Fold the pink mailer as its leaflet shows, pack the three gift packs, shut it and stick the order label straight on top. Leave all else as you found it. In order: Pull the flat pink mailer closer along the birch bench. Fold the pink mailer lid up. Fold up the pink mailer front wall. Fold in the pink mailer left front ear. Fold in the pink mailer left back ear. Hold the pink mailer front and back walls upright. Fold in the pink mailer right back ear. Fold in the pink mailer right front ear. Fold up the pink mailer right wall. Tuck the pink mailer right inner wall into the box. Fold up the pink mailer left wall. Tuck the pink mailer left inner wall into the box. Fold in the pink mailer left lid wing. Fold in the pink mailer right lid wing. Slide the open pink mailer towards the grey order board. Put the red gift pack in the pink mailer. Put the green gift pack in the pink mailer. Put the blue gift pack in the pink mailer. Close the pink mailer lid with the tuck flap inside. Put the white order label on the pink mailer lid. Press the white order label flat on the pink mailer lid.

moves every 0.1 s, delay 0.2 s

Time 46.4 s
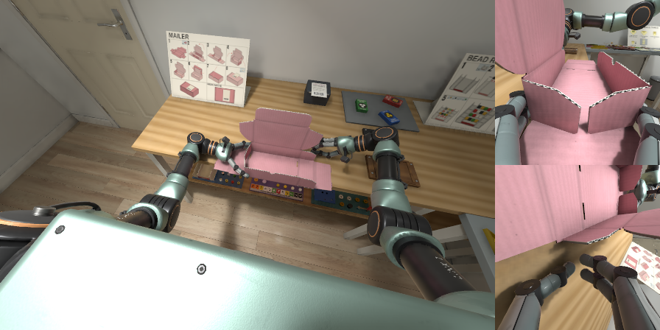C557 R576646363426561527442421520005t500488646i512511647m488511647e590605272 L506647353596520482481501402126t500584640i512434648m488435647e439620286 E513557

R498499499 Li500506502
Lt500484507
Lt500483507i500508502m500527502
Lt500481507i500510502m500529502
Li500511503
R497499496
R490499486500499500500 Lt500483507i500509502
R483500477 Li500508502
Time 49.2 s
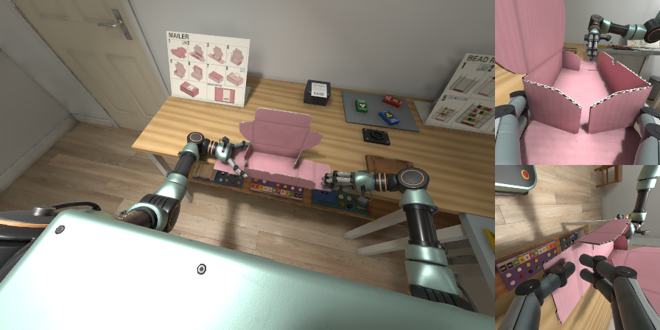C557 R576645318423557528446418520005t500488646i512511647m488510647e604616224 L505647353596520481481501402126t500584640i512434648m488435647e439620286 E513557

R473499490
R491499498499501499500
hold
hold
Lm500526502
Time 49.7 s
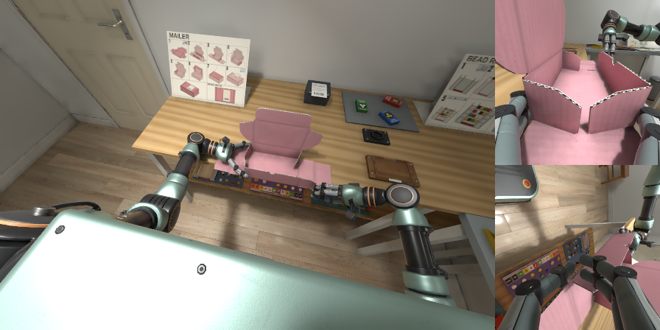C557 R566646312427562529443421524005t500488646i512511647m488510647e599619216 L506647353596520482481501402126t500584640i512435648m488436647e439620286 E513557

hold
R495499507
R490500517500499500500
R492499526500497500500
R498499530500495500500
R498500530500494500500
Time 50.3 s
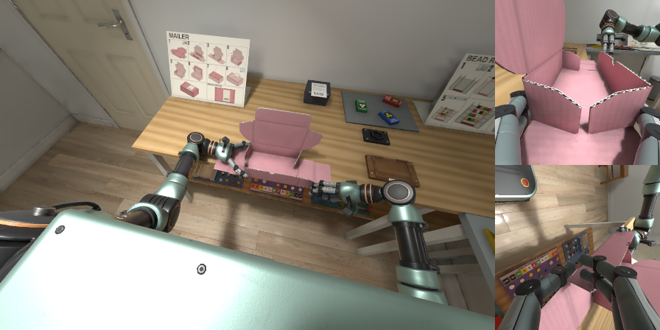C557 R563646317426561528443421524005t500488646i512511647m488510647e593622225 L506647353596520482481501402126t500584640i512435648m488436647e439620287 E513557

R492500530500494499500m500501500
R484499526500494499500
R478499522501494500500m500502500
R474499515501494500500
R469499509500494500500
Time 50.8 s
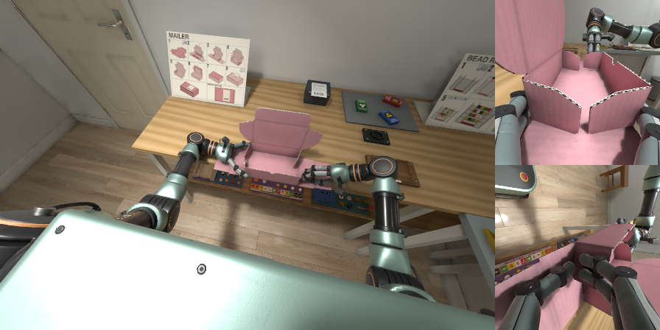C557 R559646332424561520441421517004t500488646i512510647m488508646e584622245 L506647353596520482482501402126t500584640i512435648m488435647e439620286 E513557

R472499502500496499500i500506502
R481499496500497499500i500505502
R498499496500500500500i500504501m500499500
R515500499500502500500
R533500496500505500500
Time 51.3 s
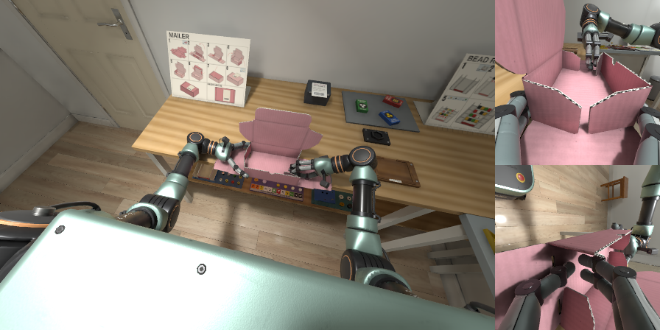C557 R547646334422562513440421512005t500488646i512510647m488511646e575623249 L506647353596520482481501402126t500584640i512434648m488435647e440620286 E513557

R547499490500506500500i500501500
R556499487500506500500i500499500
R556499488
R541500492
R518499497i500499499
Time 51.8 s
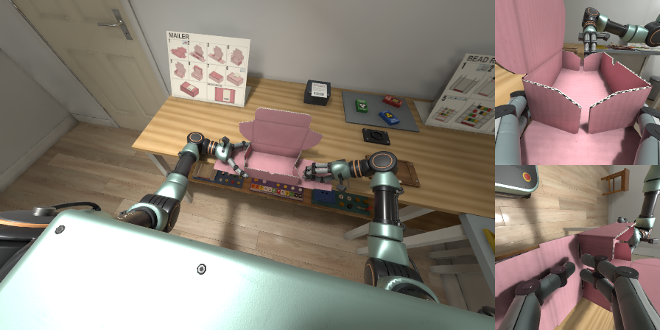C557 R568646331424562520441421517006t500488646i512512647m488510646e594619242 L505647353596520482481501402126t500584640i512434648m488435647e439620286 E513557

Rm500501500
hold
hold
R500500501 L500502501 B499500500
R500500504 L501502504 B496500500
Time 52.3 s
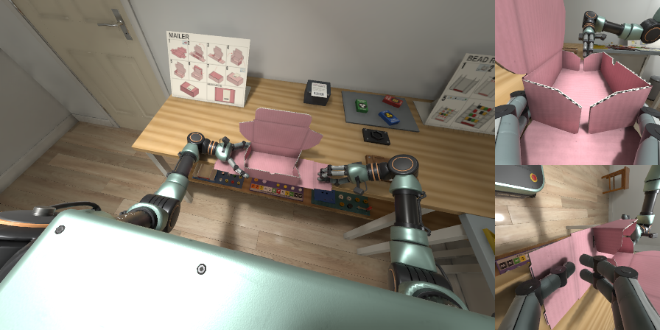C557 R576646330424562520441421517005t500488646i512511646m488511646e598618242 L506647353596520482481501402126t500584640i512434648m488436647e439620286 E513557

R501499507 L502501507 B492500500
R502499509 L502501509 B489500500
R503499511 L502501511 B488500500
R502499513 L503502512 B487500500
R502499513 L503502512 B487500500
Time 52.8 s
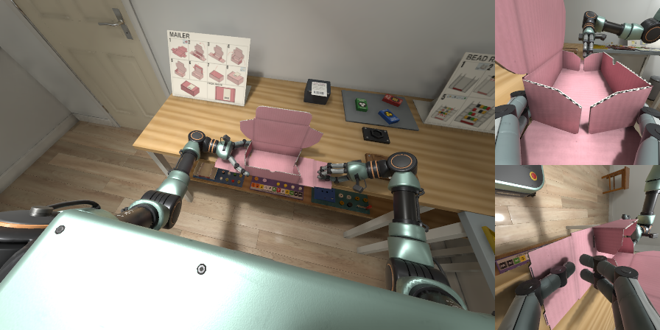C557 R576646333424562520441421517005t500488646i512511646m488511646e597617246 L506647356596520482481501402126t500584640i512435649m488436647e441617290 E513557

R502499511 L502501511t500484507i500505501m500525502 B488500500
R502499508 L502501508 B490500500
R501499506 L501502505 B493500500
L500502502
hold
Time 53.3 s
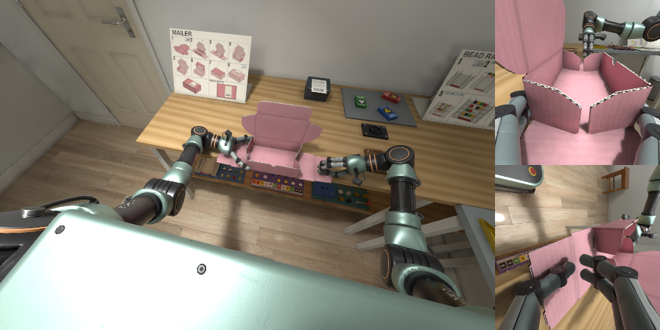C557 R577646339424561520441421517005t500488646i512511646m488511646e596615252 L508647362596520482481501402126t500584640i512435648m488436647e443613297 E513557

hold
Lt500485507i500503502m500523503
Li500503501
R500499500 Li500503501
Lt500483507i500506501m500525502
Lt500481508i500507502m500526503
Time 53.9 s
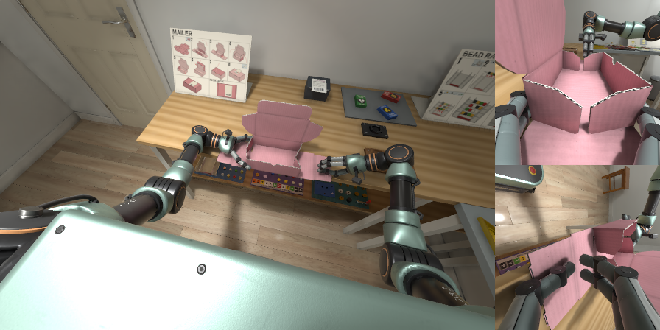C557 R578646340424562520441421517005t500488646i512511646m488511646e596615253 L508647363596520482481501402126t500585640i512435649m488436647e443613298 E513557

Li500507502
Lt500482508
hold
R499498495495505504500t500492499i500508500m500508500 L500499499500500500500i500507502m500527502
R497496487487515512500t500485499i500515500m500515500 Lt500481508i500508502m500528502
R496495480482523517500 Li500509502
R496494477480525519500t500490500 Lt500480508m500529502
R496494477479525520500
R496495478479525521500
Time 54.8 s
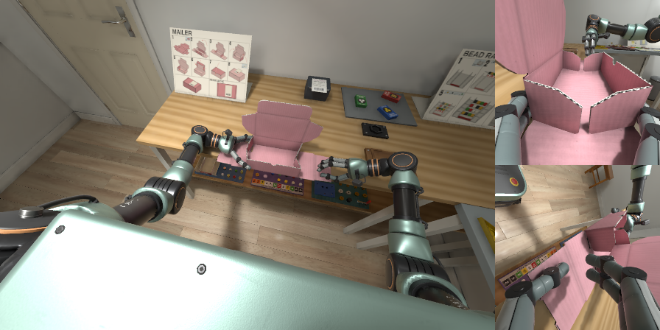C557 R576644334420553528462419544030t500476645i512523646m488523646e599617240 L508647362596520482481501402126t500585640i512435649m488436647e443613297 E513557

R496496480480524520500
R497497480479524521500
R498498481480523523500
R499500483480522523500
R500503485481522524500
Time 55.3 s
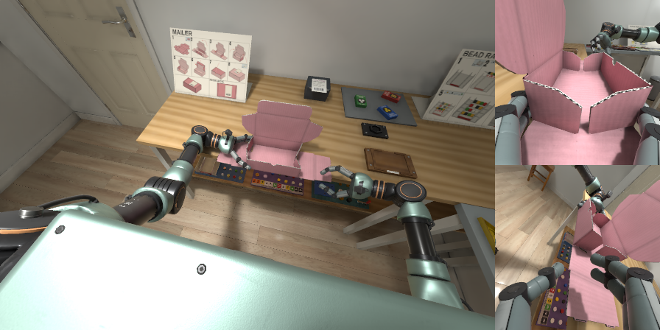C557 R575642324420537547518440578036t500473645i512526646m488526646e604616217 L508647363596520482481501402126t500585640i512435649m488436647e443613297 E513557

R500505487481521525500
R501513488482520524500
R502523490484518522500
R503532498488514516500
R505538511494507508500
